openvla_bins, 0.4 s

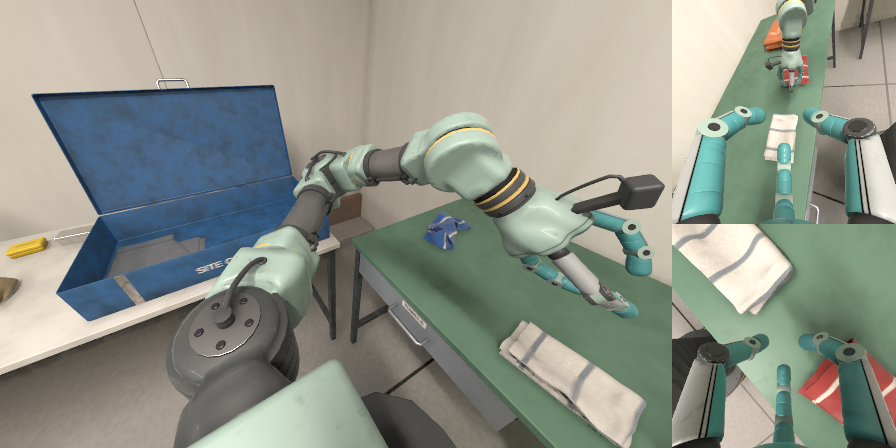R 584 365 285, 8 50 86, 77 52 -37, 40, tips 0 -28 147, 24 14 147, -24 14 147. L 326 73 269, 74 68 -5, -48 48 -73, 50, tips 0 33 147, 28 -16 147, -28 -16 147. Base. Head 60 35. Camera 1386, 0 -82 -58

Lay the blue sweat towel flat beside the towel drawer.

128 129 127 129 128 128 72 128 128 128 128 128 128 128 128 128 128 129 126 129 128 128 89 128 128 128 128 128 128 128 128 128 142 148 135 128 128
